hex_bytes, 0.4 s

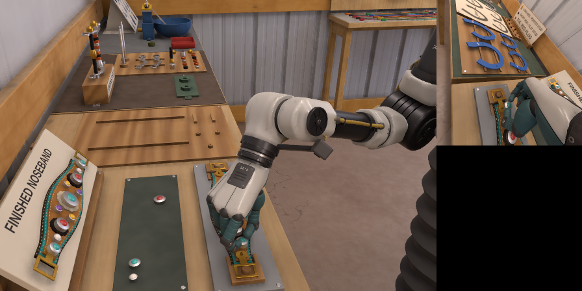R 35 457 530, -2 100 -3, -59 -3 -81, 7, tips 18 31 107, 18 60 109, 7 45 63, -10 42 56, -22 42 51. Base. Camera 498, 0 46 89, 100 0 0

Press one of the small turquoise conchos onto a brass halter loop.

7FF80282C800800800FFF800800800800800800800800800800800800800800800800800800
